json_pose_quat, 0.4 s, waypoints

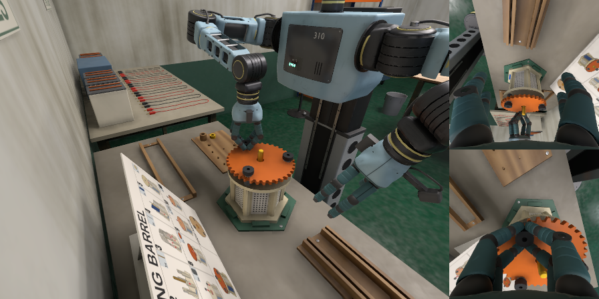R 356 32 183, 0 0 -100, -89 46 0, 0, tips 19 -7 130, 19 9 130, -19 9 130, -19 -6 130. L 319 330 215, 7 -42 -91, 98 17 0, 112, tips 19 66 131, 19 -66 131, -19 -66 131, -19 66 131. Base. Camera 704 511 538, -42 -73 -54, -86 50 -1
{"right": {"position": [0.356, 0.032, 0.183], "rotation": [0.001, -0.518, 0.856, 0.000], "gripper": 0.000, "thumb": [0.019, -0.007, 0.130], "index": [0.019, 0.009, 0.130], "middle": [-0.019, 0.009, 0.130], "ring": [-0.019, -0.006, 0.130]}, "left": {"position": [0.319, 0.330, 0.215], "rotation": [0.166, 0.627, 0.748, -0.139], "gripper": 0.112, "thumb": [0.019, 0.066, 0.131], "index": [0.019, -0.066, 0.131], "middle": [-0.019, -0.066, 0.131], "ring": [-0.019, 0.066, 0.131]}, "base": [0.000, 0.000, 0.000]}

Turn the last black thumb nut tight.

{"right": {"position": [0.357, 0.032, 0.184], "rotation": [0.000, -0.114, 0.994, -0.001], "thumb": [0.019, -0.008, 0.130], "index": [0.019, 0.008, 0.129], "middle": [-0.019, 0.009, 0.129], "ring": [-0.019, -0.009, 0.130]}}
